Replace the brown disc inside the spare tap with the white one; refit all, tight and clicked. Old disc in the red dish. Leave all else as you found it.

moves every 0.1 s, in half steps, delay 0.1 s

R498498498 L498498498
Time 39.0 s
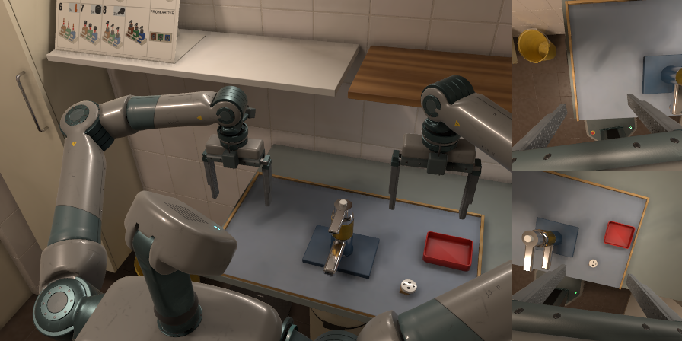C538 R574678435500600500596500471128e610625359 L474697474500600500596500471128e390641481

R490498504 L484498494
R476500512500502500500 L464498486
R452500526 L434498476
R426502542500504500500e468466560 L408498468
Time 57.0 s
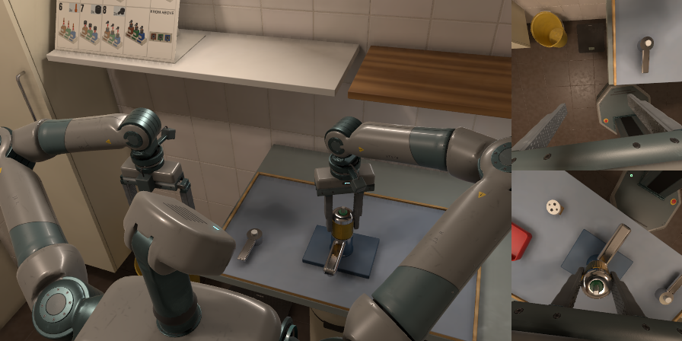C538 R535712459500600500401500485054e594628400 L428697458500600500596500471128e346646467

R500498500500356500500
R500498500500358500500e512536510
R500498500500358500500
R500498498500358500500
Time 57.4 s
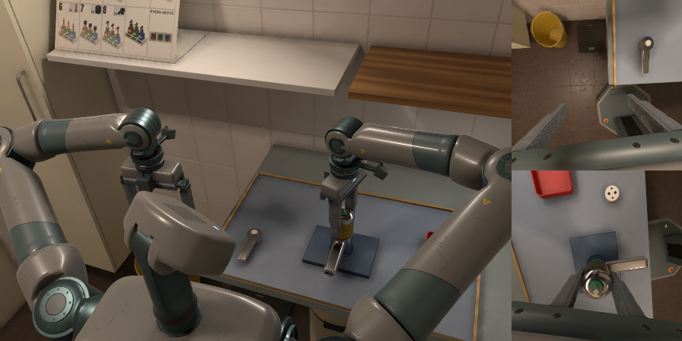C538 R535712459500600500453500412054e597635402 L428697458500600500596500471128e346646467

R500498498500356500500e508532510
R500498498500356500500
R500498498500356500500
R500498498500356500500e504528510
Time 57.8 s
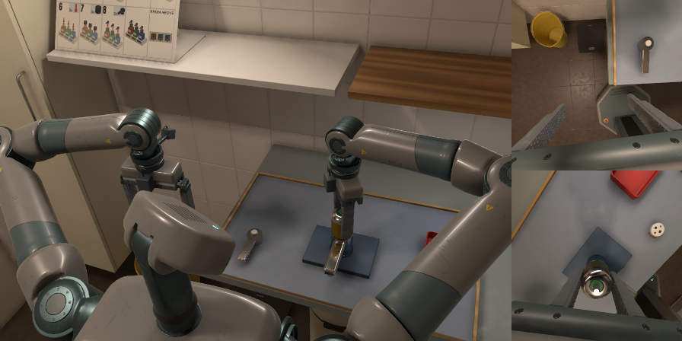C538 R535712459500600500524500403054e598639403 L428697458500600500596500471128e346646467

R500498498500356500500
R500498498500358500500
R500498498500358500500e502526510
R500498498500358500500
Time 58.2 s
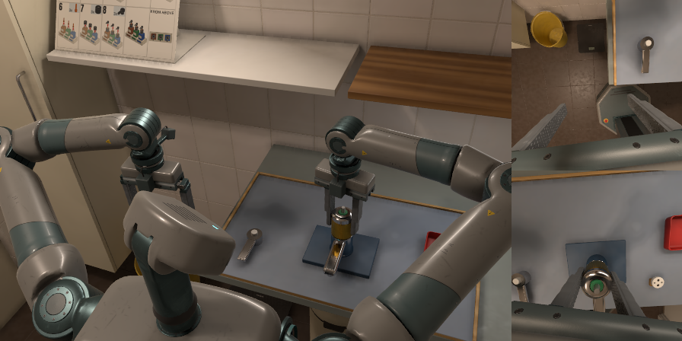C538 R535712459500600500588500452054e600644404 L428697458500600500596500471128e346646467

R500498498500356500500e502522508
R500498498500380500500
R500500498500420500500
R500500498500460500513
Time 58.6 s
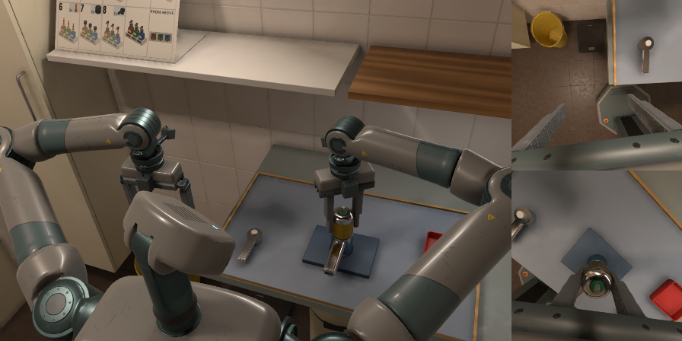C538 R535712459500600500595500531054e600648405 L428697458500600500596500471128e346646467

hold
hold
R500498498
R500498498502526500500
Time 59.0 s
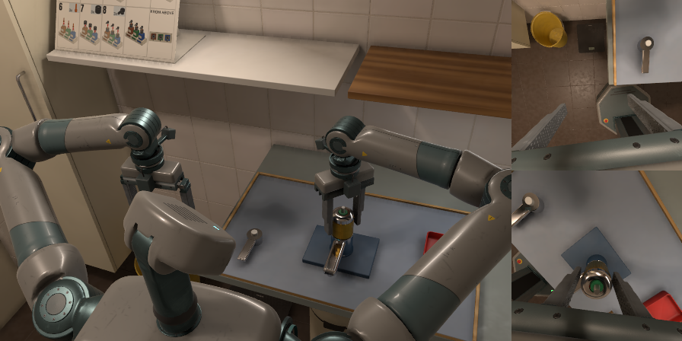C538 R535712459500600500593500537067e600649405 L428697458500600500596500471128e346646467

R500498498502570500500e498484496
R500498498500612500500
R500498498500634500500
R500498498500642500500e494478498
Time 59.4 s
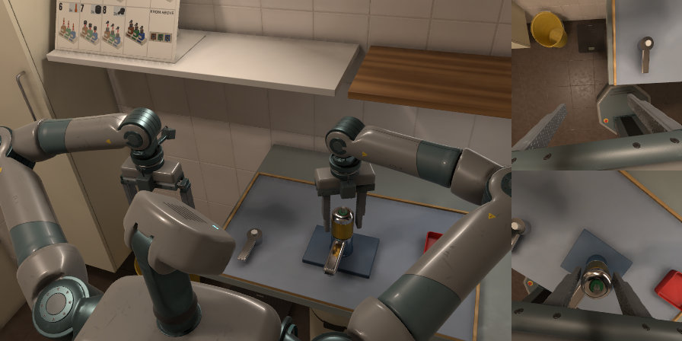C538 R535712459500600500600500497067e600647404 L428697458500600500596500471128e346646467

R500498498500644500500
R500498498500644500500e492472496
R500498498500644500500
R500498498500644500500
